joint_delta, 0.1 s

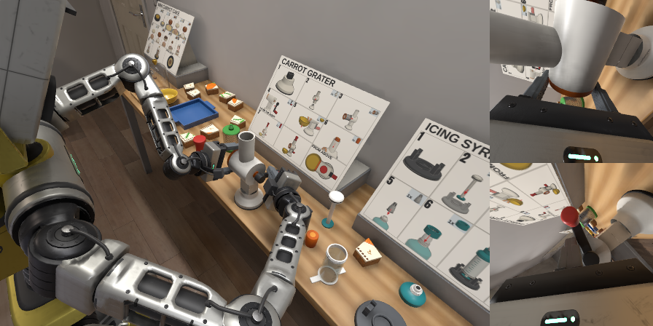R joints 67 56 -83 88 -11 31 21, 556 -141 994, 43 89 -17, -50 7 -86, 0. L joints 104 0 -125 107 28 -86 -142, 516 -22 985, 94 1 -34, -34 0 -94, 75. Torso joints 412. Base. Camera 132 -565 1558, 45 59 -67, 79 -61 0

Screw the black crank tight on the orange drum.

R554494415494424505560501 L499499501498498502501491 B500500500
